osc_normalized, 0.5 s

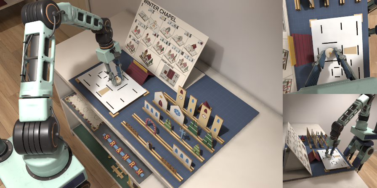R 502 254 876, 4 -24 -97, -98 -17 1, 35. Base. Camera -45 -543 1914, 42 48 -77, 75 -66 0

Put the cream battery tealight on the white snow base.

[-0.001, 0.000, -0.045, 0.000, 0.000, 0.000, 0.61, 0.000, 0.000, 0.000]
